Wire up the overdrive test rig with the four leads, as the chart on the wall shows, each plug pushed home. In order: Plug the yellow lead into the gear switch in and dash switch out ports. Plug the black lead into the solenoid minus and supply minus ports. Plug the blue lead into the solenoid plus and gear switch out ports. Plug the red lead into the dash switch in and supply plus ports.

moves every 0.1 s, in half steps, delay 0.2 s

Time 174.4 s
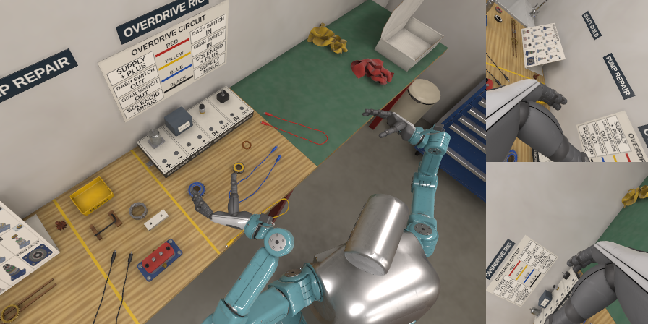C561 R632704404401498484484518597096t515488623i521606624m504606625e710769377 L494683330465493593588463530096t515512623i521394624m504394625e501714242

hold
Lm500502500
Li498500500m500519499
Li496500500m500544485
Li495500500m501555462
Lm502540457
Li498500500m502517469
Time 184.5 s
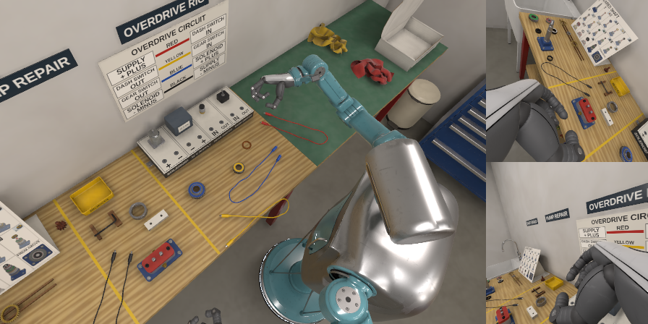C561 R528693406459557428409473530012t517527606i518565607m506543574e623723429 L491711255499547589577444530012t517473606i518435607m506457574e575684185

R494544483524486501500 L520588514494540499500e471526499
R495544480524488501500 L520584521495540503500
R495544480523488503500 L519580528494538506500
R494544478523486503500 L518574533495538508500
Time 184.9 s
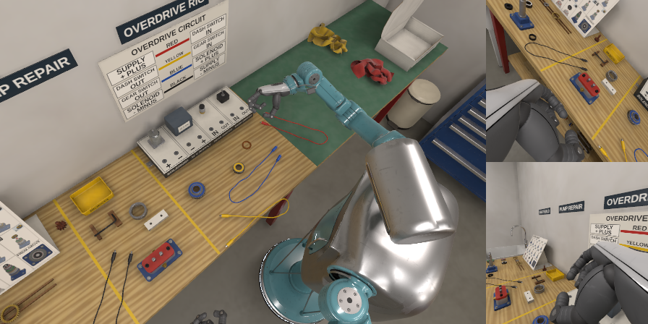C561 R527703402465568436407467516013t517527606i518567608m506543575e622725427 L496730258525549584582444509013t517473606i518433608m506457574e569689185

R492540479523486503500 L517568539496538512500
R494538478523488503500 L516562544495536515500
R494536478520488502500 L515556547493534519500
R494536478520488502500 L516552549492534521500
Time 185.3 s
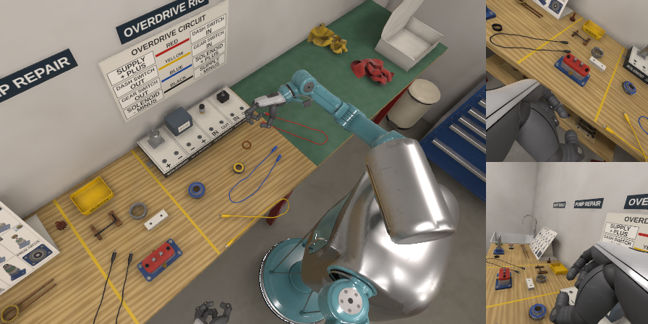C561 R526711399469577444407465503013t517527606i518567608m506543575e621726426 L500743264541553574585449490013t517473606i518433608m506457574e562691185

R492534479520490502500 L514546550490532522500
R491532477518490503500 L512540551490530525500e450506514
R492530479517490504500 L512534551490528525500
R492528479515490502500 L511530552488526526500
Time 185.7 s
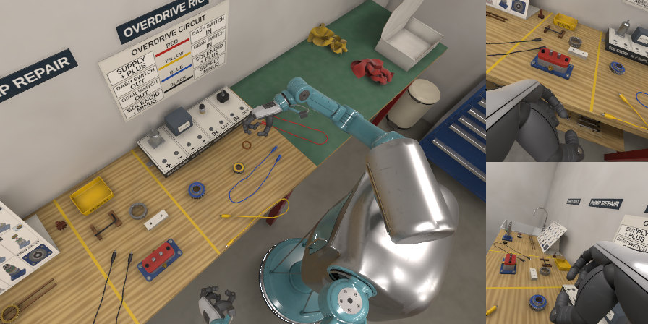C561 R525719394472584453407464490013t517527606i518567608m506543575e620728425 L504754274548564560588461471013t517473606i518433608m506457574e551691188

R492528479515490502500 L510528550487524529500
R492526479515490502500 L509524549486522530500
R493524481515490502500 L510522548484522528500
R494522483514492503500 L509518546483520529500
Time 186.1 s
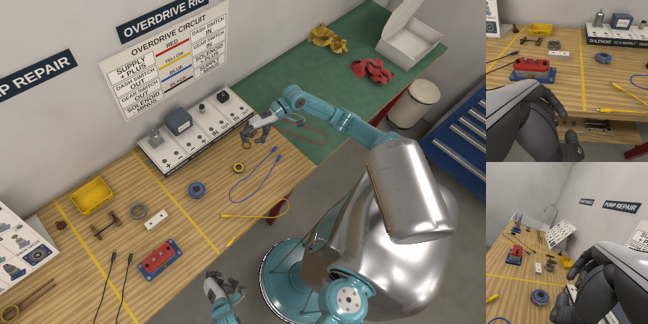C561 R523726390474589462410464478013t517527606i518567608m506543575e617730424 L506762285543580543587477456013t517473606i518433608m506457574e538692193

R494524483514492503500 L508518544481518530500
R493522481514492503500 L508516544482518532500
R493520481513492502500 L507514542481518530500
R492520484511492503500 L506512541479516531500
